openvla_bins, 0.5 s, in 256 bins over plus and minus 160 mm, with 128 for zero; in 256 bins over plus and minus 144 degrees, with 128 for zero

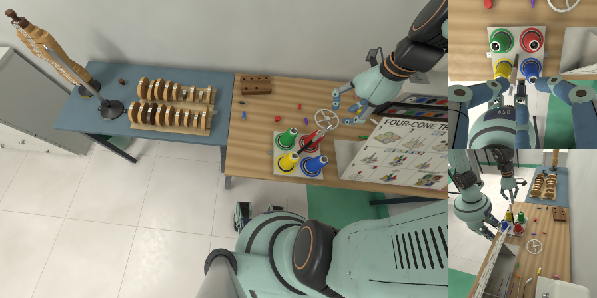R 356 -109 495, 0 36 93, 80 56 -22, 37, tips 0 -27 146, 23 13 147, -23 13 146. Base. Camera 740, 0 -37 -93

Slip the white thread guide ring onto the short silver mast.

163 112 185 128 115 95 68 128 128 128 128 128 128 128 128 128 128 128 128
